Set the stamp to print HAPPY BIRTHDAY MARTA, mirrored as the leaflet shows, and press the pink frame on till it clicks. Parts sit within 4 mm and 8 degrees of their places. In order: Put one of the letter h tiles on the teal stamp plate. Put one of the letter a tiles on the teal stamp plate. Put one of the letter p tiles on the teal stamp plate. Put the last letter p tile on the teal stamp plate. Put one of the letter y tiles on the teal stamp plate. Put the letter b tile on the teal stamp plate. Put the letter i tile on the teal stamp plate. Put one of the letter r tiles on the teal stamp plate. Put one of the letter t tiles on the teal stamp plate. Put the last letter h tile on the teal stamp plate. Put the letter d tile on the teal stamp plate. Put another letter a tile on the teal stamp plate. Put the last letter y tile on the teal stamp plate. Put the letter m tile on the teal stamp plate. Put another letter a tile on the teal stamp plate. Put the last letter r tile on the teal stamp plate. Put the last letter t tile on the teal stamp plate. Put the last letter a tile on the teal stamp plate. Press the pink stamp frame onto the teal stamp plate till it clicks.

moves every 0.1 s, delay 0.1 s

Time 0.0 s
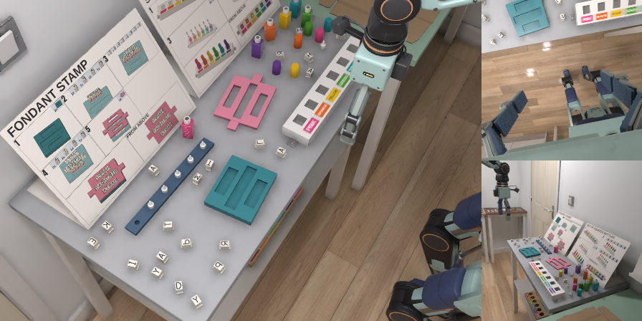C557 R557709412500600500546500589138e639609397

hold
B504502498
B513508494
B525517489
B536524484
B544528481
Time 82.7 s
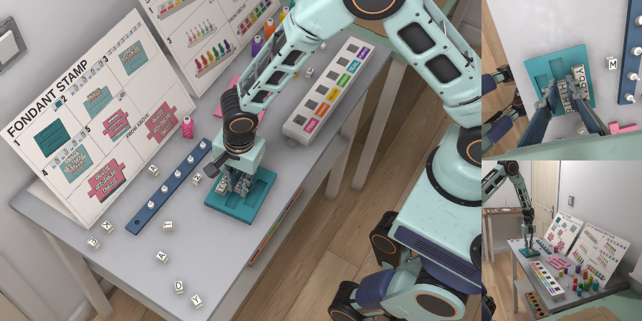C557 R500779412499600500410499544018e549635415

R500501500
R500499500500500500500
R500494500
R500486500
R497480494500503500500
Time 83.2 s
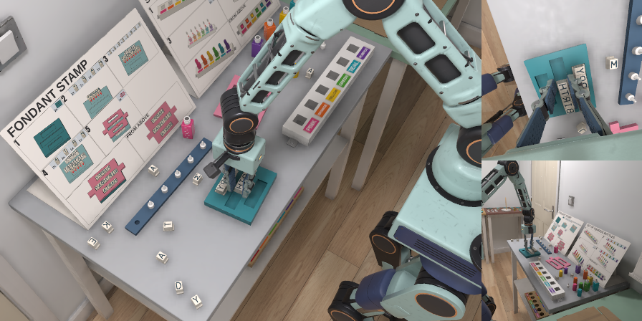C557 R500779412500600500410500544026e549635415

R491480482500508500500
R484487469500513500500
R478494459500518500500
R476499454500521500500
R476501454500521500500
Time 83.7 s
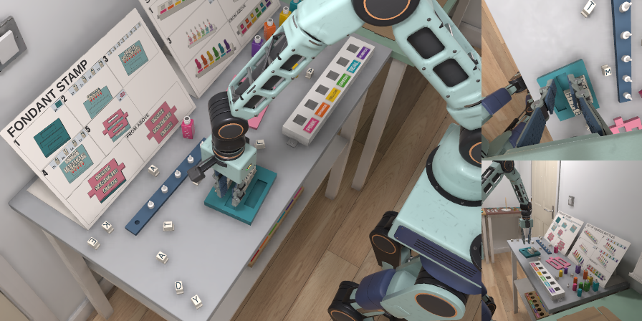C557 R494771400500600500420500560026e550632407

R475501452499521500500
R475500453499521501500e487513465
R475500453500521501500e488514464
R476501453500521501500e489516467
R477502456500520501500
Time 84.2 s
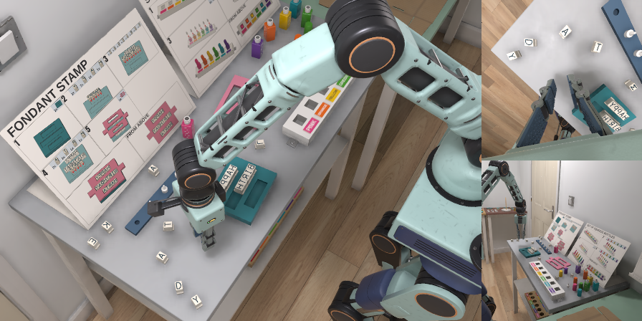C557 R480771375500600500450500587026e542639388

R480504462500517500500
R485506471499513501500
R491509483499508501500
R496508493
hold
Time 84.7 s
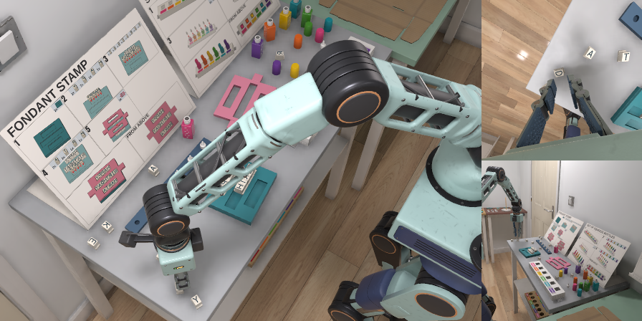C557 R471774357500600500477500597026e537648376

hold
hold
hold
R499506500500501500500
R499513500
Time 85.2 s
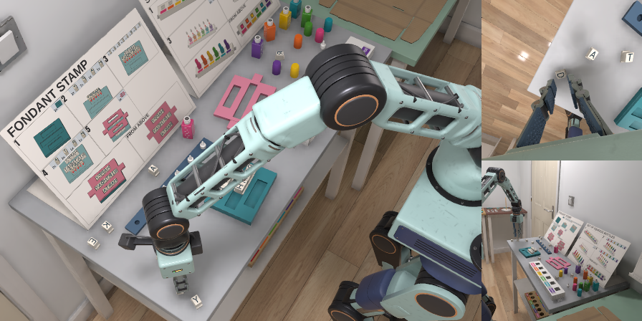C557 R470775356500600500478500597026e536649376

R499517500
R500517500
R500512500
R500506500
hold
